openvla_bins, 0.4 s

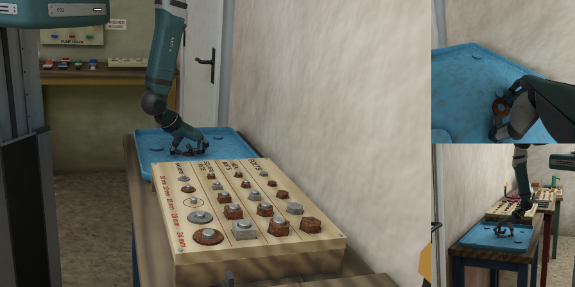R -87 38 1388, -10 80 59, 98 -2 19, 29, tips 16 17 107, 16 77 107, 7 43 74. Base. Camera 486, 5 -95 -32

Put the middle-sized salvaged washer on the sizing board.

128 128 128 128 128 128 56 128 132 128 128 124 129 128 128 128 128 128 128
